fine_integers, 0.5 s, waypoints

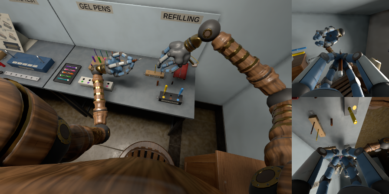R 607 29 251, -3 59 -81, -61 63 48, 18, tips 0 -19 179, 19 0 179, 0 19 178, -19 0 179. L 560 203 291, 1 -89 46, 64 36 68, 6, tips 0 14 178, 13 0 179, 0 -12 179, -14 1 178. Camera 100 14 771, 47 10 -88, 22 -98 0
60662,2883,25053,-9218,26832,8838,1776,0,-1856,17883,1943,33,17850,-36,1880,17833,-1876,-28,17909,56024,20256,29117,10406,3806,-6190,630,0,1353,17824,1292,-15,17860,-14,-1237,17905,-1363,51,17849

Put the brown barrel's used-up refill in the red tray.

56698,10714,34386,-7277,24337,14241,1780,0,-1893,17886,1955,39,17849,-35,1804,17841,-1865,-28,17911,56022,20246,29151,10402,3804,-6190,0,-100,610,17408,290,-5,17329,-72,-134,17292,-264,83,17250
